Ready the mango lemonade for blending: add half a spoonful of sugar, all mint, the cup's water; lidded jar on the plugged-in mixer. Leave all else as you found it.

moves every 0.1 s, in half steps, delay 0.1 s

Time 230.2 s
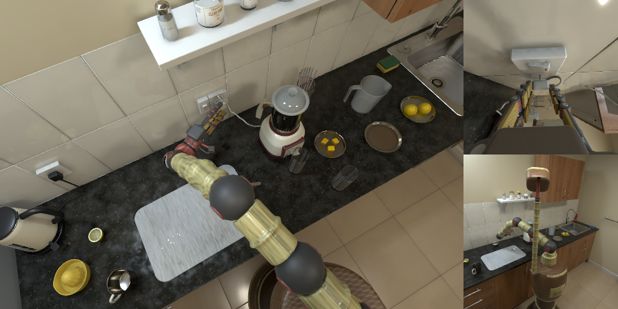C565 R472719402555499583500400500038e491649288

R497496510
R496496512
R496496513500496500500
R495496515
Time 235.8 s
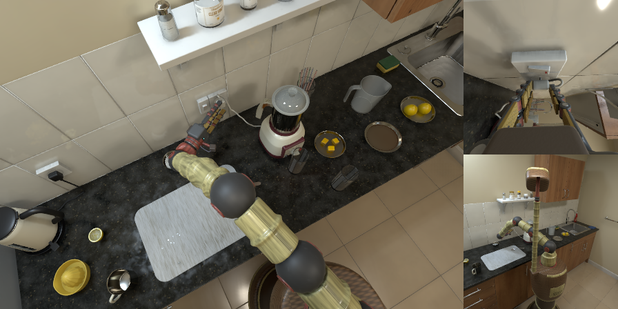C565 R472719403552500585499400501038e492647288

hold
hold
hold
hold
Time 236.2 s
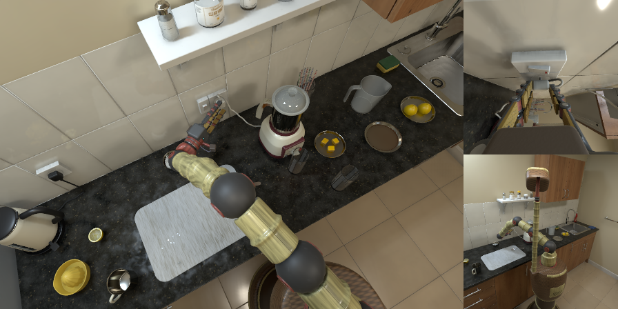C565 R472719403552500585499400501038e492647288

hold
hold
hold
hold
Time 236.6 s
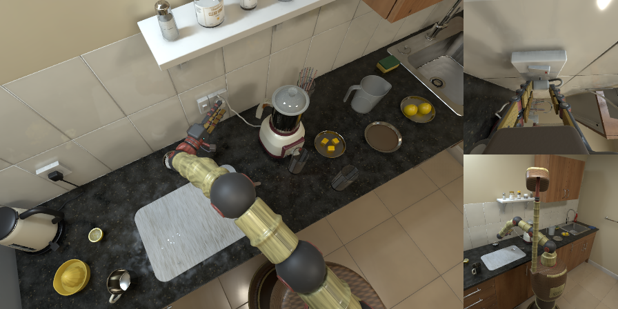C565 R472719403552500585499400501038e492647288

hold
hold
hold
hold
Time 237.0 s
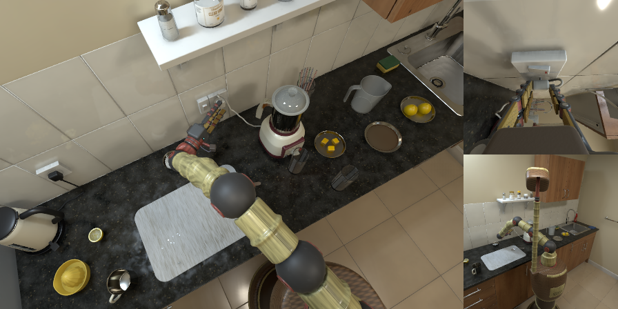C565 R472719403552500585499400501038e492647288

hold
hold
hold
hold
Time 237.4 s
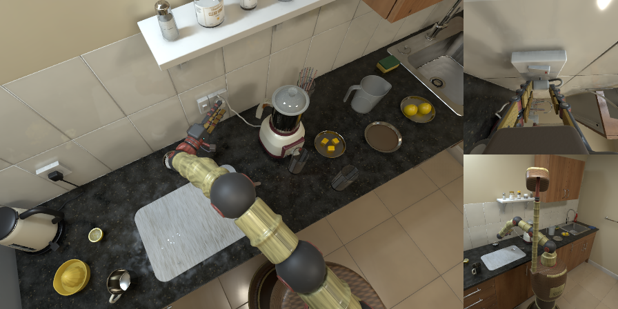C565 R472719403552500585499400501038e492647288

hold
hold
hold
hold
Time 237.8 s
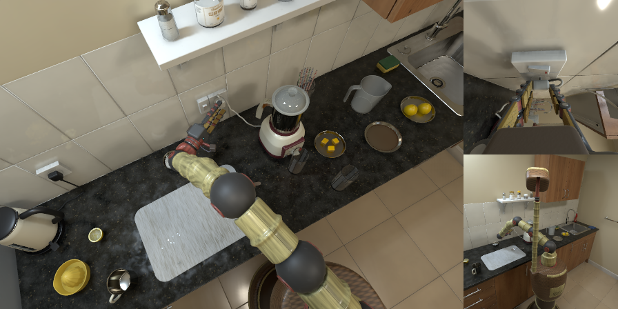C565 R472719403552500585499400501038e492647288

hold
hold
hold
hold
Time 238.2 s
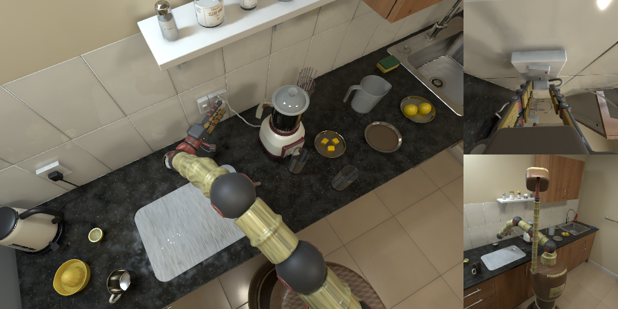C565 R472719403552500585499400501038e492647288

hold
hold
hold
hold
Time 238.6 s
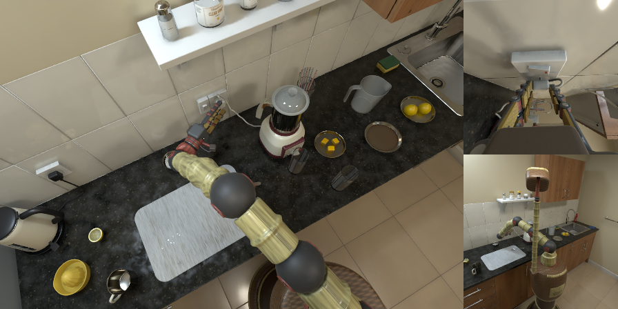C565 R472719403552500585499400501038e492647288

hold
hold
hold
hold
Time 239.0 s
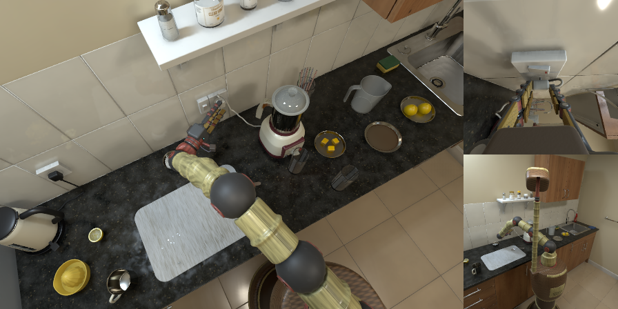C565 R472719403552501585499400501038e492647288

hold
hold
hold
hold
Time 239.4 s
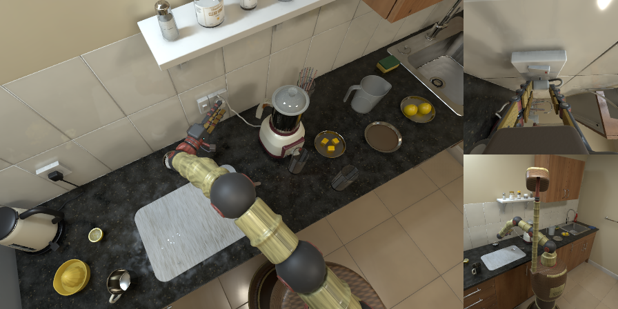C565 R472719403552501585500400501038e492647288

hold
hold
hold
hold
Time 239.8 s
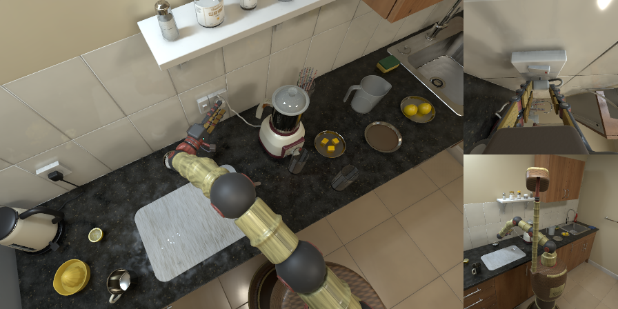C565 R472719403552501585500400501038e492647288

hold
hold
hold
hold
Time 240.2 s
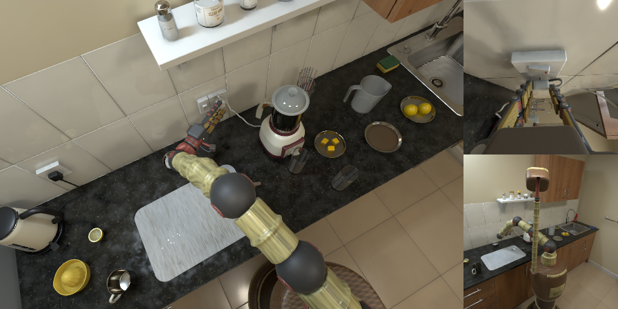C565 R472719403552501585500400501038e492647288

hold
hold
hold
hold
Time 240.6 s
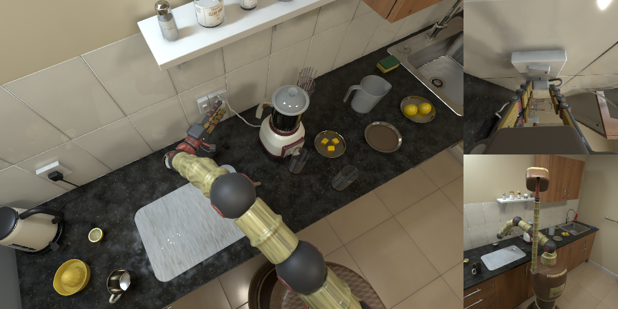C565 R472719403552501585500400501038e492647288

hold
hold
hold
R504494497500500500500
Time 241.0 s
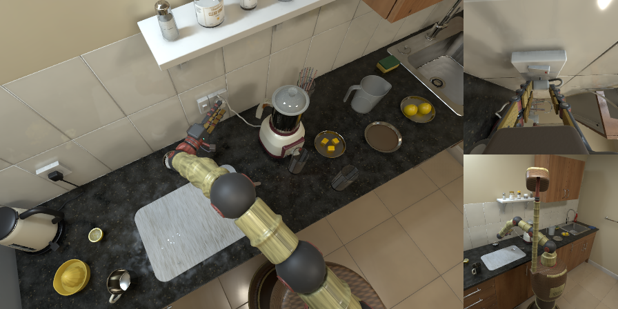C565 R472719403552501585500400501038e492647288

hold
hold
hold
R504496497
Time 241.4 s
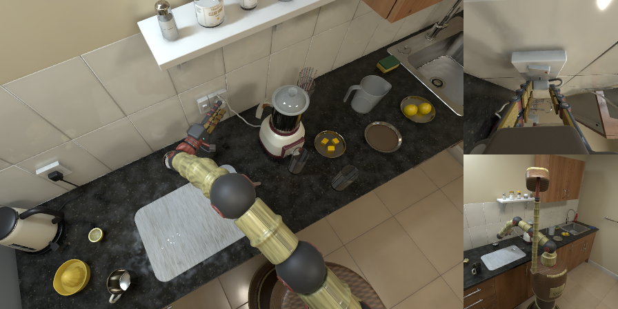C565 R472719403552500585499400501038e492648288

hold
hold
hold
hold
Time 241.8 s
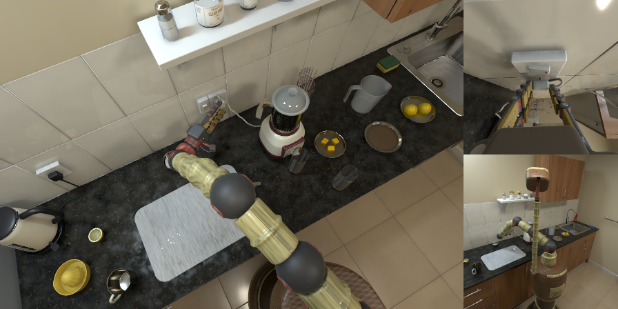C565 R472719403552500585499400500038e492648288

R504496497500500500510
hold
hold
hold
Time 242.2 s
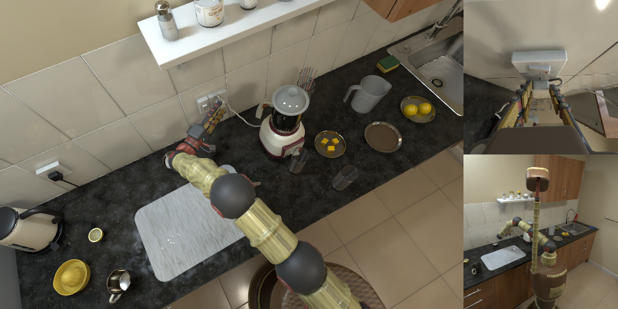C565 R472719403552499585499400500038e492648288

hold
hold
hold
hold
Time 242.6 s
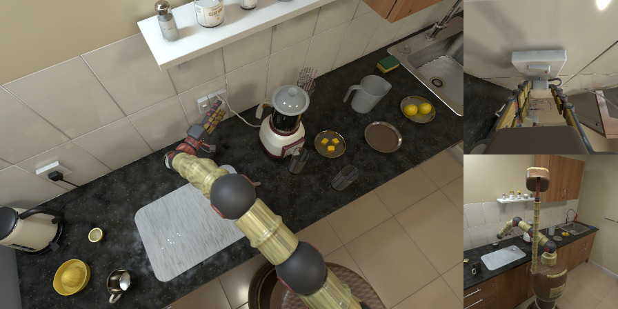C565 R472719403552500585499400500048e492648288

hold
hold
R500496491497500501500
R495496479496498503500
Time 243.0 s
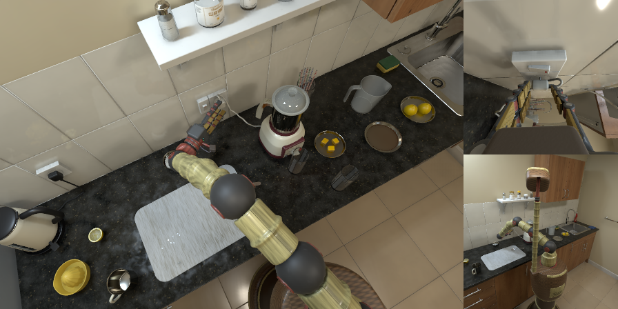C565 R472719403552500585499400501048e492648288

R495494475498490504500
R501494480499478502500
R508494488500470500500
R512496493500466500500
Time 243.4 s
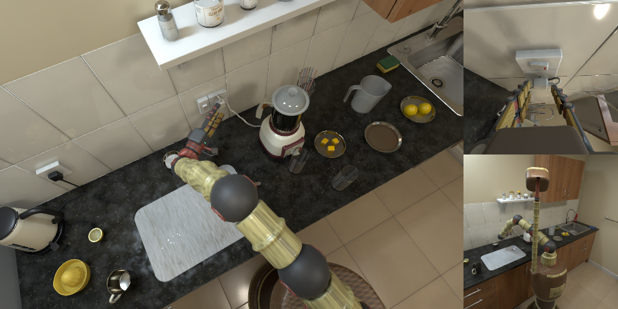C565 R471719399539502592500400502048e495639285

R512496495502464501500
R511498496502464501500
R509498495500464500500
R511496496500464500500
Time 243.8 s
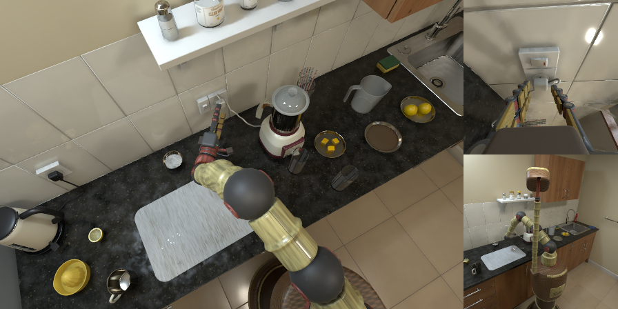C565 R472719398516501599500400501048e501632285

R512496495502462501500
R513496497502462501500
R512496499500464500500
R512496499501464498500
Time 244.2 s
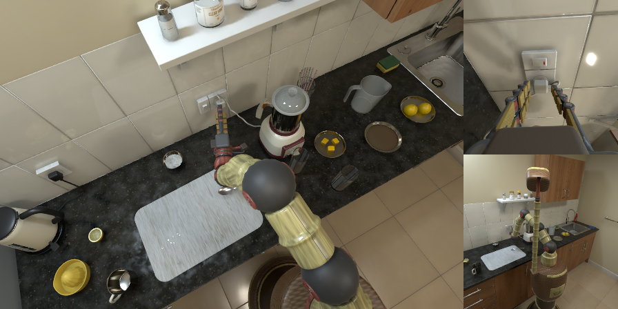C565 R474719398484501599500400501048e514625288

R512494499503464499500
R511494501502464501500
R508494502502470501500
R507496499502478501500
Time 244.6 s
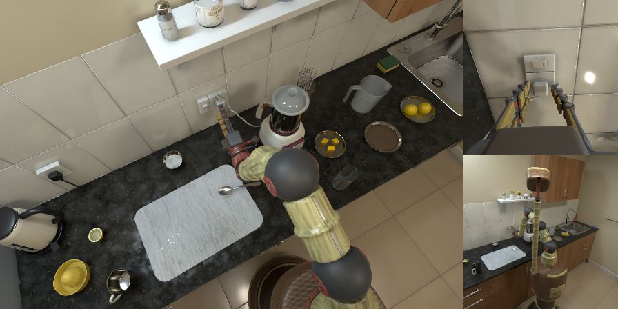C565 R476719398462500593500400500048e523624292

R505496498500488500500
hold
hold
hold
